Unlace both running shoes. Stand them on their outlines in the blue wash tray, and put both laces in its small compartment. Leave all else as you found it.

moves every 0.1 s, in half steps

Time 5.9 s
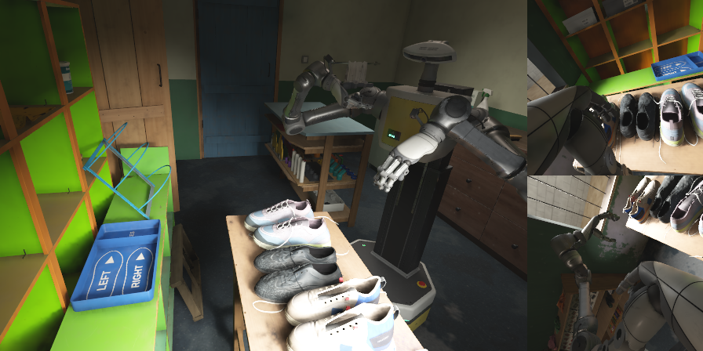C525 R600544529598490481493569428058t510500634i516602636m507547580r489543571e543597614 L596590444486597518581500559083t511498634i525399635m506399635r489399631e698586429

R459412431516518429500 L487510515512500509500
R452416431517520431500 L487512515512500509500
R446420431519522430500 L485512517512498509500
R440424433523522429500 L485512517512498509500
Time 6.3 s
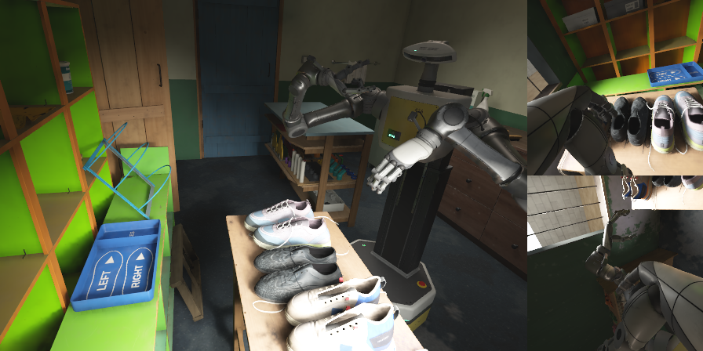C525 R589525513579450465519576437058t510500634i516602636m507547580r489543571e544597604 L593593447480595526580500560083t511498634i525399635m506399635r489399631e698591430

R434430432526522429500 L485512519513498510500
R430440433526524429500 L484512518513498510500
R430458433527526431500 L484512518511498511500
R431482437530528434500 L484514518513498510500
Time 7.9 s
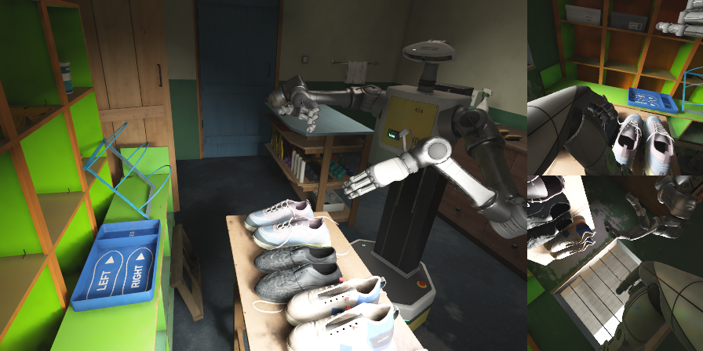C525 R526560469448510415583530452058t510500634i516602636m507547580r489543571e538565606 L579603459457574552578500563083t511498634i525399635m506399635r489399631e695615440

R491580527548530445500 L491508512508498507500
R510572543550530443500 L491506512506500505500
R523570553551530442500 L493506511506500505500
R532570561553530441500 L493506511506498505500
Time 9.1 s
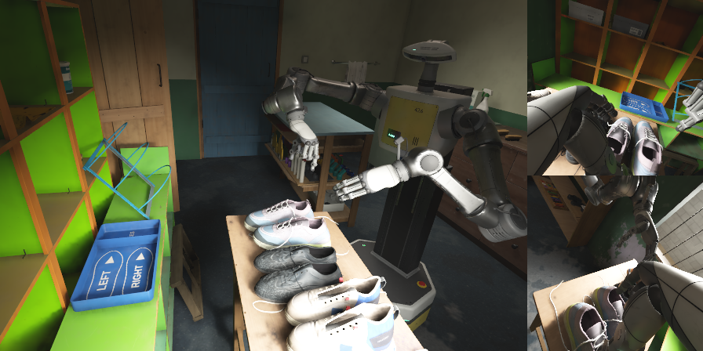C525 R542604502490599500563507423058t510500634i516602636m507547580r489543571e540546604 L574607463451564559577500564083t511498634i525399635m506399635r489399631e693624446

R505504506
hold
L502498503
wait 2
L502498503
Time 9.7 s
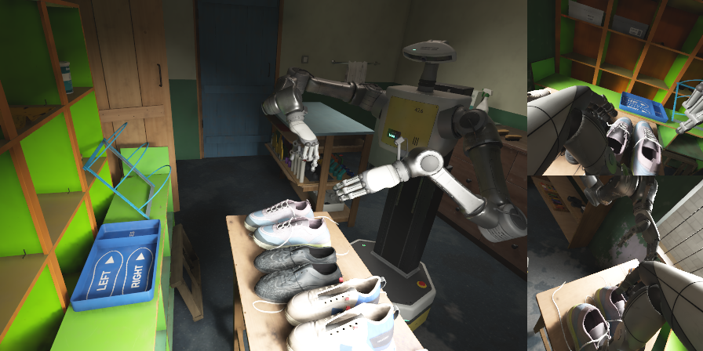C525 R542604503490600501563507423058t510500634i516602636m507547580r489543571e540546604 L574607463451564559577500564083t511498634i525399635m506399635r489399631e693624446

R502498503
L502496503
hold
hold
hold
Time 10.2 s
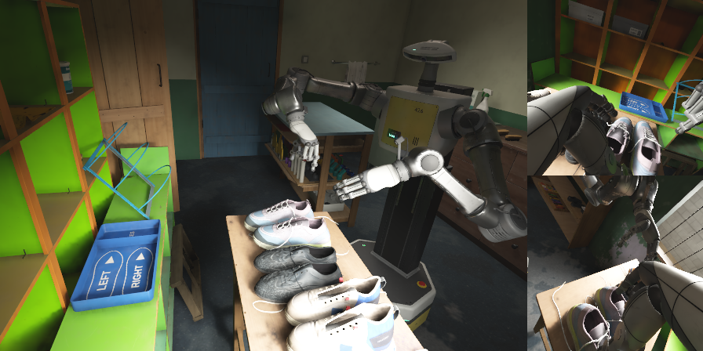C525 R542604503490599501563507423058t510500634i516602636m507547580r489543571e540546604 L574606464451564559577500564083t511498634i525399635m506399635r489399631e693624446

B500499501
B500495504
B501488509
R501498504 B502482514
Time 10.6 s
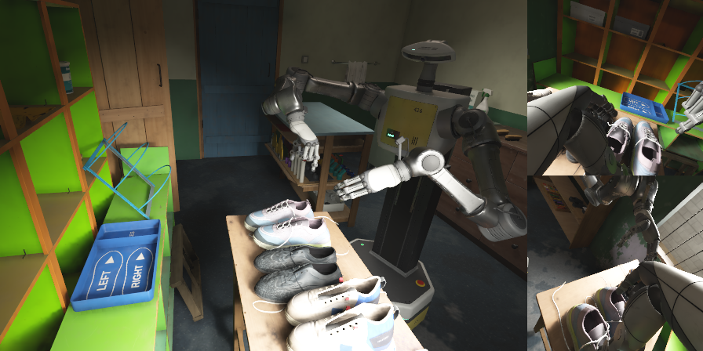C525 R542604502490599501565507424058t510500634i516602636m507547580r489543571e539546604 L575606464450564558576500565083t511498634i525399635m506399635r489399631e694624448

R498498507499500498500 B503476518
B503470522
B504464527
R502498503 B504458532
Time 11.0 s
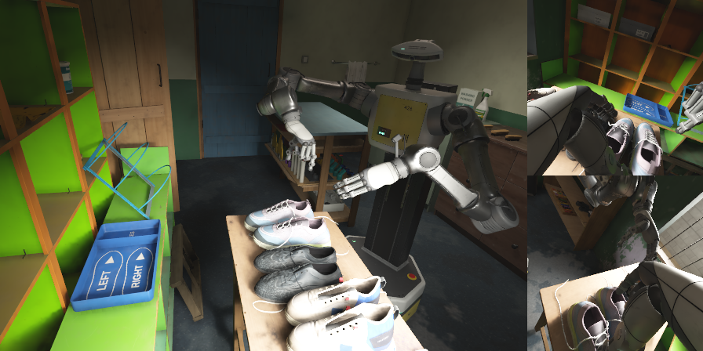C525 R539604503491600500570507429058t510500634i516602636m507547580r489543571e530547604 L574606467446564555571500570083t511498634i525399635m506399635r489399631e694624457

B505453536
B506448539
B507444543
B507440546
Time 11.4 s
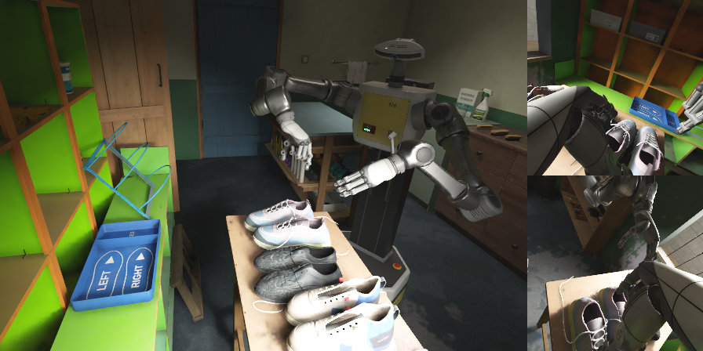C525 R534604503491600499578507437058t510500634i516602636m507547580r489543571e514547602 L574606471440564548562500578083t511498634i525399635m506399635r489399631e694624475

B508436549
B509433551
B509430553
B509428555
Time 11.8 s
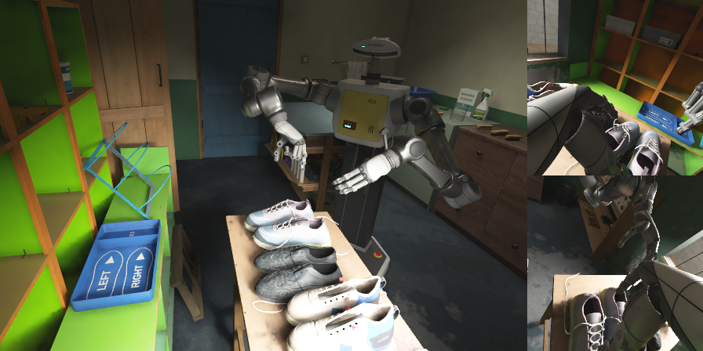C525 R529604502491600498586507450058t510500634i516602636m507547580r489543571e495547597 L572606476433564538550500587083t511498634i525399635m506399635r489399631e691624498

B510426557
B510424557
B510423558
B510424558
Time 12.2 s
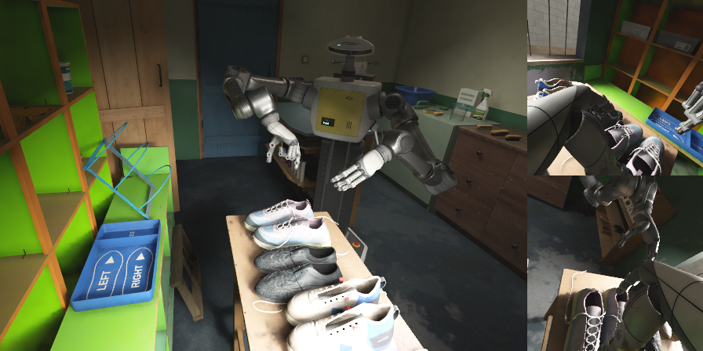C525 R523604500491600496593507465058t510500634i516602636m507547580r489543571e473547588 L570606482428564527535500594083t511498634i525399635m506399635r489399631e683624523

B510424558
B510425557
B510426556
B510428555
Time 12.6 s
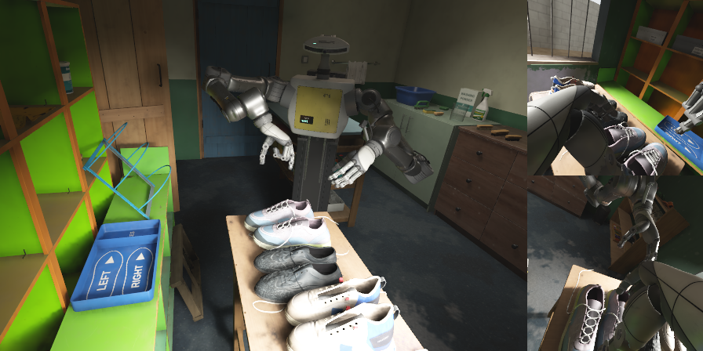C525 R517604497492600495598507480058t510500634i516602636m507547580r489543571e454547575 L566606487425564514519500598083t511498634i525399635m506399635r489399631e672624546

B509430553
B509433551
B508437549
B507441546
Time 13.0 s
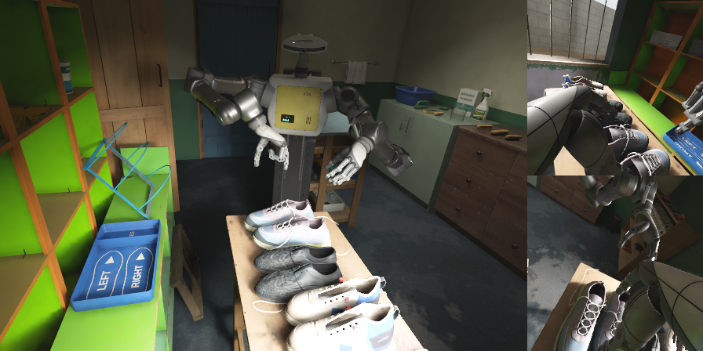C525 R512604493493600494600506495058t510500634i516602636m507547580r489543571e438547561 L563606490423564503504500600083t511498634i525399635m506399635r489399631e658624565

B506445542
B506449539
B505454535
B505459531
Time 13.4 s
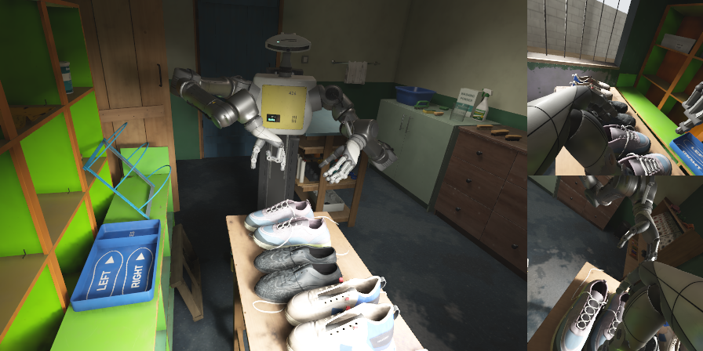C525 R509604490494600493600506506058t510500634i516602636m507547580r489543571e428546549 L560606493424564495493500600083t511498634i525399635m506399635r489399631e646624578

B504465526
B503471522
B502477518
B502483513
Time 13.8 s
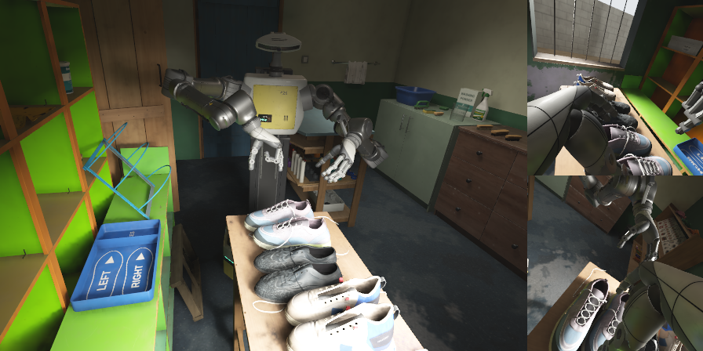C525 R508604488494600493599506512058t510500634i516602636m507547580r489543571e422546541 L558606494424564490487500599083t511498634i525399635m506399635r489399631e638624585

B501489508
hold
hold
hold
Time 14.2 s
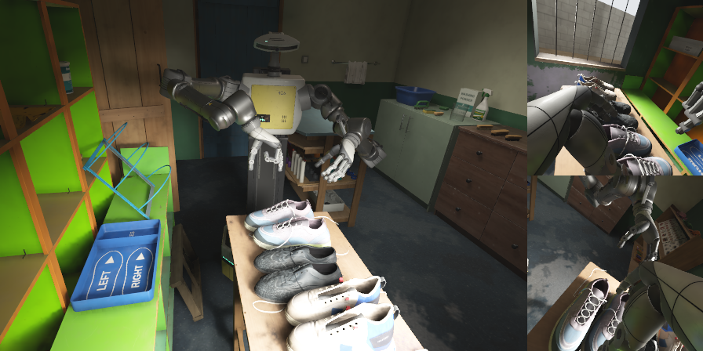C525 R508604488494600492599507513058t510500634i516602636m507547580r489543571e421546540 L558606494424564489486500599083t511498634i525399635m506399635r489399631e636624586

hold
hold
hold
R500512503 L498514501
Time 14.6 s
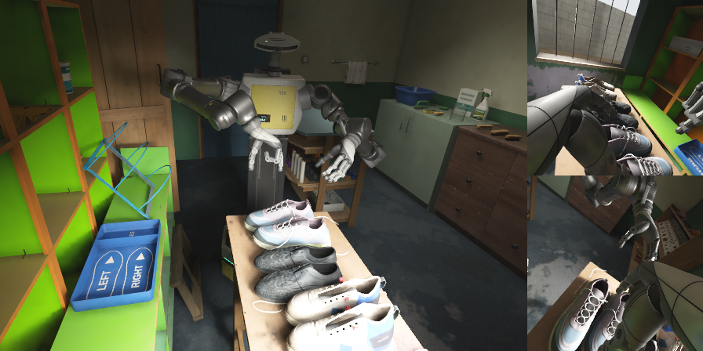C525 R508604488494600492599507513058t510500634i516602636m507547580r489543571e421546540 L558606494424564489487500599083t511498634i525399635m506399635r489399631e636624586

R500528503 L500534503
R500546503 L500558503
R498558504 L500572503
R498562504 L500580503
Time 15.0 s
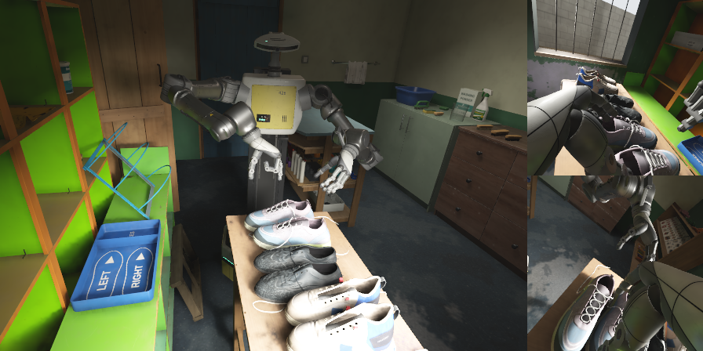C525 R508614488494600493599507513058t510500634i516602636m507547580r489543571e421551539 L558619494424564490487500599083t511499634i525399635m506399635r489399631e635629591

R498558504 L500576503
R500546503 L500560503500500500500
R500534503 L500542503
R500516503 L498522504
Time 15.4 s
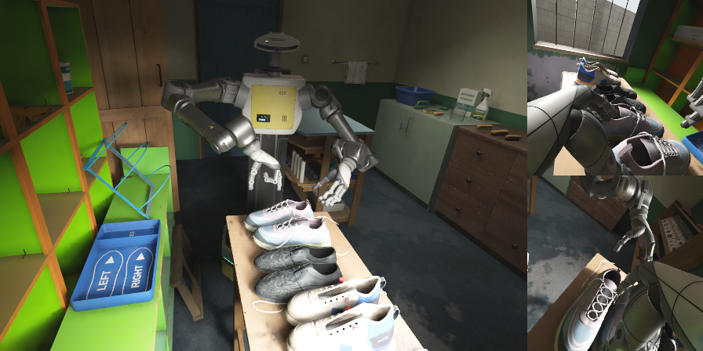C525 R508624488494600493599507513058t510500634i516602636m507547580r489543571e421557538 L558631495424564490487500599083t511498634i525399635m506399635r489399631e633635597

hold
hold
hold
L496516501
L492536499500502500500
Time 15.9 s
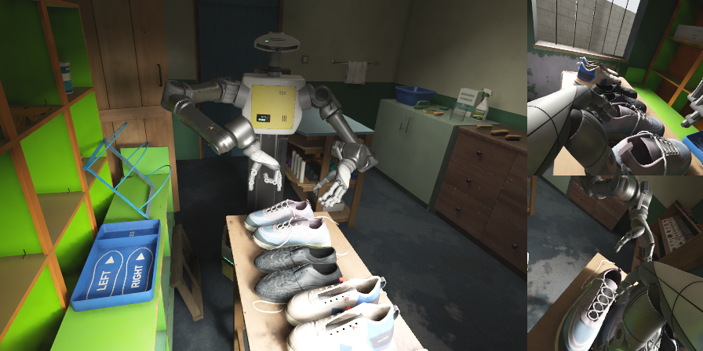C525 R508624488494600492599507513058t510500634i516602636m507547580r489543571e421557538 L558633495424564490487500599083t511498634i525399635m506399635r489399631e632636598

L484558499
L479566499
L470562498
L465550497
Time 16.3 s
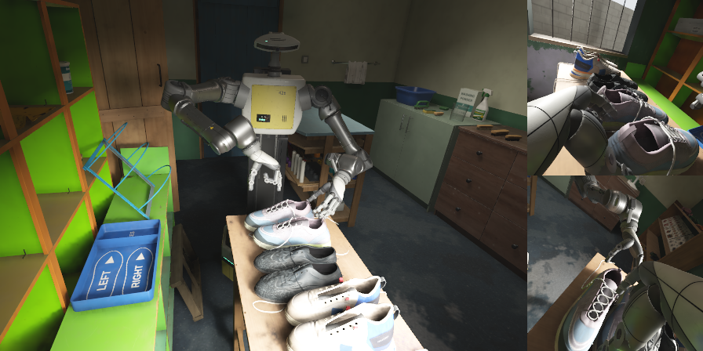C525 R508624488494600492599507513058t510500634i516602636m507547580r489543571e421557538 L554645494424564491488500599083t511499634i525399635m506399635r489399631e627641600

L458540498
L455534497500500500500
L459528496
L466522499
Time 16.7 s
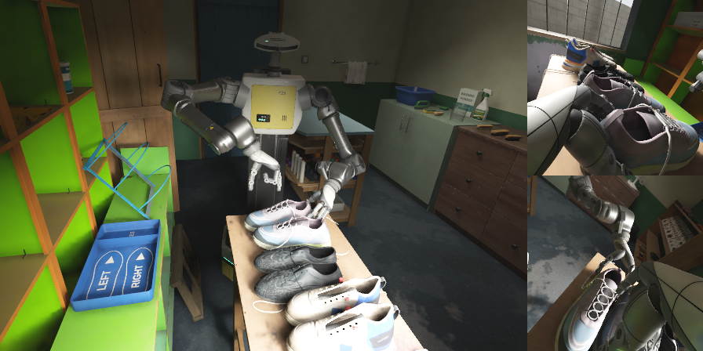C525 R508624488494600492599507513058t510500634i516602636m507547580r489543571e421557538 L545653493424564491488500599083t511499634i525399635m506399635r489399631e619646599

L480512500
hold
hold
L500498503
R500500503 Lt500499500i500503500m500502500r500502500
